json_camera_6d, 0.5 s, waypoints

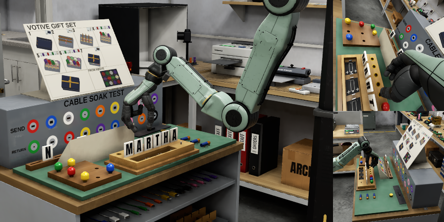R -89 53 1891, 15 96 23, -99 17 -3, 32, tips 20 31 149, 31 82 150, 8 81 150, -13 48 79. Base. Camera 627, 1 -97 -24
{"arm": {"position": [-0.089, 0.053, 1.891], "rotation": [0.065, 0.221, -0.973, -0.986, 0.165, -0.029], "gripper": 0.032, "thumb": [0.020, 0.031, 0.149], "index": [0.031, 0.082, 0.150], "middle": [0.008, 0.081, 0.150], "ring": [-0.013, 0.048, 0.079]}, "base": [0.000, 0.000, 0.000]}

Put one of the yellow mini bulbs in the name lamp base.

{"arm": {"position": [-0.178, 0.098, 1.727], "rotation": [0.056, 0.159, -0.986, -0.987, 0.155, -0.031], "gripper": 0.032, "thumb": [0.020, 0.031, 0.149], "index": [0.031, 0.082, 0.150], "middle": [0.008, 0.081, 0.150], "ring": [-0.013, 0.048, 0.079]}, "base": [0.000, 0.000, 0.000]}
